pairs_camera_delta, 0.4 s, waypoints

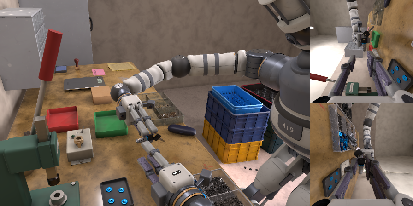R -21 86 642, 44 53 -73, 6 -83 -56, 21. L -16 124 551, -48 -39 78, 2 89 46, 32. Camera 501, 3 -90 -44

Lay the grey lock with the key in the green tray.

R: position x=+2 y=+2 z=+34 rotation rx=+11.6 ry=-11.1 rz=+9.0 grip=-5 | L: position x=+15 y=+8 z=-27 rotation rx=+0.0 ry=+0.5 rz=+0.3
